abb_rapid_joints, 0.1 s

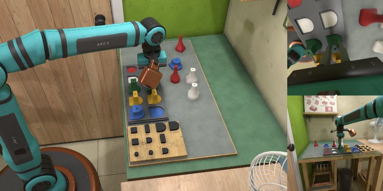R joints -21 -2 102 0 80 109, 597 211 81, 0 0 -100, 100 3 0, 23. Base. Camera 520 -623 823, 3 70 -71, 100 -8 -4
MoveAbsJ [-21.5,-1.9,101.7,0.0,80.2,109.5], vmax, fine, tool0;
g_MoveTo 23.2;
Set_base [0.0,0.0,0.0];

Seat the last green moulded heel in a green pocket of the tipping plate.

MoveAbsJ [-21.5,-1.8,102.0,0.0,79.8,109.5], vmax, fine, tool0;
g_MoveTo 0.1;
Set_base [0.1,0.0,0.0];
